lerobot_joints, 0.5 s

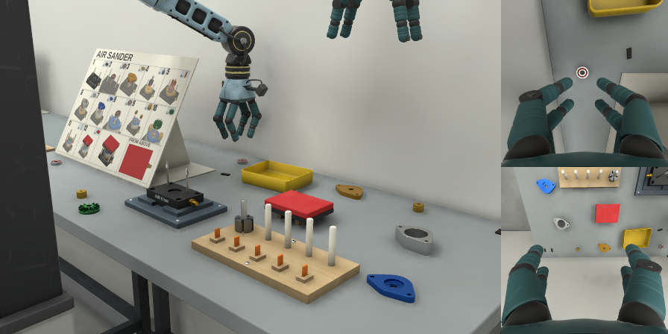R joints 99 54 -98 112 -86 87 148, 444 -200 1214, 0 0 -100, 0 100 0, 112, tips 19 -66 131, 19 66 131, -19 66 131, -19 -66 131. L joints 70 26 -104 49 -89 61 -154, 560 240 956, -2 0 -100, -100 -1 2, 33, tips 19 25 131, 19 -24 131, -19 -24 131, -19 24 131. Torso joints 936. Base. Camera -315 -682 1258, 68 68 -29, 71 -71 -1
{"right_j1.pos": 98.6, "right_j2.pos": 53.9, "right_j3.pos": -97.8, "right_j4.pos": 112.0, "right_j5.pos": -85.8, "right_j6.pos": 87.3, "right_j7.pos": 147.7, "right_grip.pos": 100, "right_thumb_x.pos": 18.6, "right_thumb_y.pos": -65.9, "right_thumb_z.pos": 131.1, "right_index_x.pos": 18.6, "right_index_y.pos": 65.7, "right_index_z.pos": 131.2, "right_middle_x.pos": -18.6, "right_middle_y.pos": 65.7, "right_middle_z.pos": 131.2, "right_ring_x.pos": -18.6, "right_ring_y.pos": -65.7, "right_ring_z.pos": 131.2, "left_j1.pos": 69.5, "left_j2.pos": 25.5, "left_j3.pos": -104.3, "left_j4.pos": 49.0, "left_j5.pos": -88.7, "left_j6.pos": 61.3, "left_j7.pos": -154.2, "left_grip.pos": 29, "left_thumb_x.pos": 18.6, "left_thumb_y.pos": 24.6, "left_thumb_z.pos": 131.1, "left_index_x.pos": 18.6, "left_index_y.pos": -24.3, "left_index_z.pos": 131.1, "left_middle_x.pos": -18.6, "left_middle_y.pos": -24.3, "left_middle_z.pos": 131.1, "left_ring_x.pos": -18.6, "left_ring_y.pos": 24.3, "left_ring_z.pos": 131.1, "t1.pos": 936.2, "forward.pos": 0.0, "left.pos": 0.0, "turn_left.pos": 0.0}

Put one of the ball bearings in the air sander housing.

{"right_j1.pos": 98.6, "right_j2.pos": 53.9, "right_j3.pos": -97.8, "right_j4.pos": 111.9, "right_j5.pos": -85.7, "right_j6.pos": 87.3, "right_j7.pos": 147.6, "right_grip.pos": 100, "right_thumb_x.pos": 18.6, "right_thumb_y.pos": -65.8, "right_thumb_z.pos": 131.2, "right_index_x.pos": 18.6, "right_index_y.pos": 65.7, "right_index_z.pos": 131.2, "right_middle_x.pos": -18.6, "right_middle_y.pos": 65.7, "right_middle_z.pos": 131.2, "right_ring_x.pos": -18.6, "right_ring_y.pos": -65.7, "right_ring_z.pos": 131.2, "left_j1.pos": 65.4, "left_j2.pos": 20.7, "left_j3.pos": -103.6, "left_j4.pos": 39.0, "left_j5.pos": -88.1, "left_j6.pos": 58.2, "left_j7.pos": -159.4, "left_grip.pos": 30, "left_thumb_x.pos": 18.6, "left_thumb_y.pos": 24.4, "left_thumb_z.pos": 130.9, "left_index_x.pos": 18.6, "left_index_y.pos": -25.1, "left_index_z.pos": 131.2, "left_middle_x.pos": -18.6, "left_middle_y.pos": -25.1, "left_middle_z.pos": 131.2, "left_ring_x.pos": -18.6, "left_ring_y.pos": 25.2, "left_ring_z.pos": 131.1, "t1.pos": 936.2, "forward.pos": -0.1, "left.pos": -0.1, "turn_left.pos": 0.0}
